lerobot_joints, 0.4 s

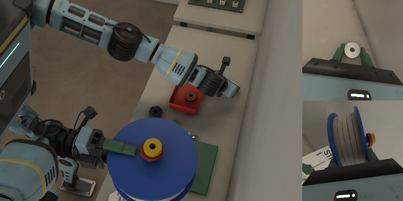R joints 123 31 -118 131 -3 -95 -157, 537 -105 346, 100 6 0, 0 -1 100, 62. L joints 86 12 -81 17 30 -60 91, 704 430 23, 32 63 -71, 89 -45 0, 47. Torso joints 458. Base. Camera 717 -392 1020, -23 54 -81, 95 32 -5
{"right_j1.pos": 122.9, "right_j2.pos": 30.8, "right_j3.pos": -117.6, "right_j4.pos": 130.9, "right_j5.pos": -3.5, "right_j6.pos": -94.8, "right_j7.pos": -156.7, "right_grip.pos": 56, "left_j1.pos": 86.4, "left_j2.pos": 12.2, "left_j3.pos": -80.8, "left_j4.pos": 17.0, "left_j5.pos": 29.9, "left_j6.pos": -60.1, "left_j7.pos": 90.7, "left_grip.pos": 42, "t1.pos": 457.7, "forward.pos": 0.0, "left.pos": 0.0, "turn_left.pos": 0.0}

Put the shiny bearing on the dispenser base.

{"right_j1.pos": 122.8, "right_j2.pos": 30.7, "right_j3.pos": -117.9, "right_j4.pos": 130.9, "right_j5.pos": -4.9, "right_j6.pos": -95.5, "right_j7.pos": -156.5, "right_grip.pos": 20, "left_j1.pos": 88.3, "left_j2.pos": 24.2, "left_j3.pos": -82.1, "left_j4.pos": 43.2, "left_j5.pos": 30.1, "left_j6.pos": -72.3, "left_j7.pos": 94.1, "left_grip.pos": 34, "t1.pos": 458.2, "forward.pos": 0.1, "left.pos": 0.2, "turn_left.pos": 0.0}
